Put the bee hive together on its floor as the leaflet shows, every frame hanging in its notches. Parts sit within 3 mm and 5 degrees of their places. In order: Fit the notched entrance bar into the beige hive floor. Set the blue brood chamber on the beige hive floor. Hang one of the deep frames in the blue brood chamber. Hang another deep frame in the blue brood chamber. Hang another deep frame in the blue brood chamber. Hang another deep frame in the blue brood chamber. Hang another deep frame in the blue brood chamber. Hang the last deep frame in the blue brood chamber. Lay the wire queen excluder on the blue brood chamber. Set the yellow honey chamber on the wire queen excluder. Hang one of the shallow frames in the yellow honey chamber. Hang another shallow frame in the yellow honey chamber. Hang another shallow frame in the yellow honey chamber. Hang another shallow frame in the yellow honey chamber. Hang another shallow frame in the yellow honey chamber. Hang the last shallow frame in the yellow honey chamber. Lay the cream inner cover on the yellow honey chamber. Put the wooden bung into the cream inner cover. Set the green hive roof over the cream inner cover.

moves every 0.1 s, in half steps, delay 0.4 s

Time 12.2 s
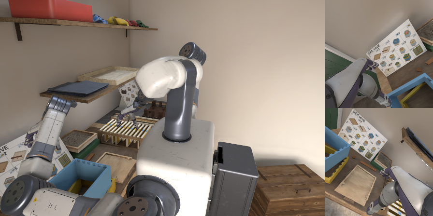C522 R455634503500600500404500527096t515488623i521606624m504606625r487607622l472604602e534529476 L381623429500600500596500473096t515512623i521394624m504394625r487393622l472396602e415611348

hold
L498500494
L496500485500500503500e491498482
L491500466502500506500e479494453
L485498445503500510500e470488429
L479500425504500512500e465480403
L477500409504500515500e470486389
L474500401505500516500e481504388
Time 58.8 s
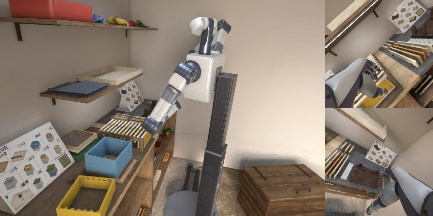C522 R547598705500600500414500551096t515488623i521606624m504606625r487607622l472604602e616493658 L497666597478597514583526451047t515492626i518411627m505449607r488447610l475439605e490630503

Lr500499496
hold
hold
hold
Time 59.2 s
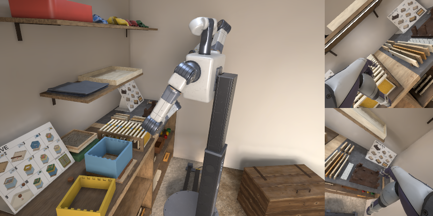C522 R547598704500600500414500551096t515488623i521606624m504606625r487607622l472604602e616493658 L497666597478597514583526451071t515512623i515394624m506457577r490460570l478462562e490630503

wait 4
L495500494499498498500t500487501i500514502
L486500488498494494500t500484501i500518502
L473500478495490491500t500485501i500516501
L461502467495486486500t500488500i500512500
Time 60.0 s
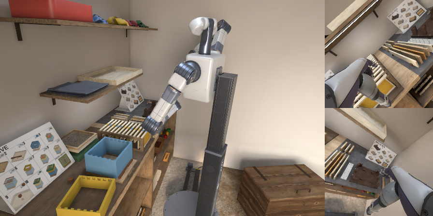C522 R547598704500600500414500551096t515488623i521606624m504606625r487607622l472604602e616493658 L497666597478597514583526451071t515512623i515394624m506457574r490460566l478461560e490630503

L446504456492482483500t500486500i500512500e480482465
L438506449491478479500t500486500i500512500e476478463
L440512453491478479500t500488500i500512500e481480466
L449520461491482482500t500491500i500512500e488484471
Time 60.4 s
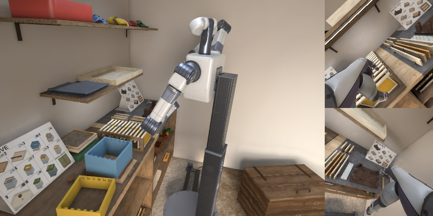C522 R547598704500600500414500551096t515488623i521606624m504606625r487607622l472604602e616493658 L493666593482598510587521455047t515496624i515412625m506457574r490460566l478461560e490630501

L464530473493486488500t500492500i500512500e495492481
L481534485495492494500t500491500i500505500e501498489
L492530493499496498500t500491500i500506500e505502496
L499522498t500497499i500505499
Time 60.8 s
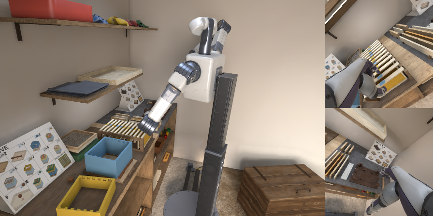C522 R547598704500600500414500551096t515488623i521606624m504606625r487607622l472604602e616493658 L481668583496600503595505468024t515481624i515426625m506457574r490460566l478461560e486626493

L502512499t501490497i502515496m500500498r500500498l501500498
Lt500497499i500504499m500499500r500500499l501500500
Lt501488497i502510497m500500498r500500498l500500498
Lt499502501i499497501m500500501r500500501l500500501
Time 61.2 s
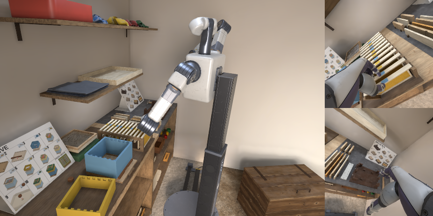C522 R547598704500600500414500551096t515488623i521606624m504606625r487607622l472604602e616493658 L478675579500600500596500473010t515471625i515435626m506457574r490460566l478461560e485625490

Li499494502m500500501
L501504502t499506502
L501510502499500498500
L501516502
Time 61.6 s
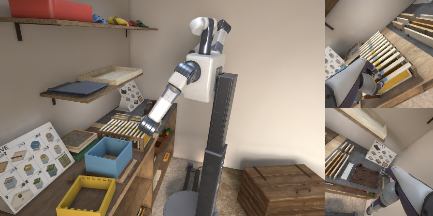C522 R547598704500600500414500551096t515488623i521606624m504606625r487607622l472604602e616493658 L478676579500600500596500473000t516463622i517446623m507456573r490460565l479461558e486625490

L500518500
L500518500
L500514500
L500508500
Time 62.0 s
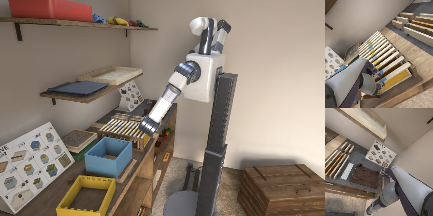C522 R547598704500600500414500551096t515488623i521606624m504606625r487607622l472604602e616493658 L478677580501600500596499473006t515468624i516439626m507456574r490460566l479461560e486625490

hold
hold
Lt500495500i500505500
hold
